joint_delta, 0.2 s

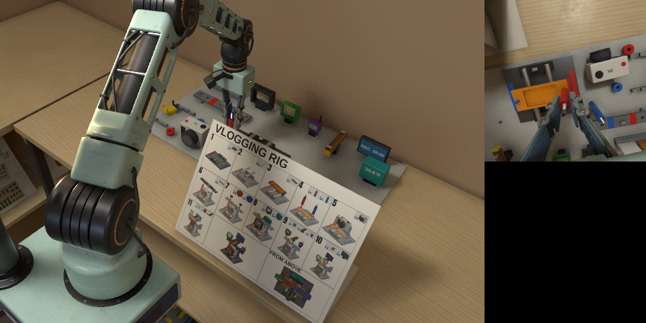R joints -22 52 -7 75 7 53 10, 612 179 113, 1 0 -100, -6 100 0, 18. Torso joints 420. Base. Camera -199 -425 912, 60 41 -69, 61 -79 5

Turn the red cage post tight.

R460501434503560509753482 B500500500
